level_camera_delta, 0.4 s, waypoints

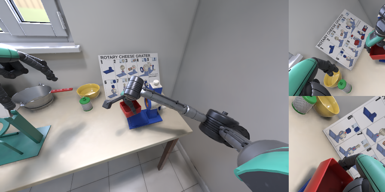R -54 376 381, 19 97 14, -54 -2 84, 88, tips 15 -4 125, 24 99 126, 6 97 125, -10 43 56, -22 42 50. L -282 160 211, 3 98 17, -27 18 -95, 92, tips 15 7 125, 24 -100 126, 6 -100 126, -10 -40 66, -21 -39 60. Base. Camera 470, 4 62 78, 100 -6 0

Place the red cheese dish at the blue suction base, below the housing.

R535529483500524498486t499516502i499491502m500491500r500500500l500500500 L500500500500501499500t500500500i500500500m500500500r500500500l500500500 B500500500
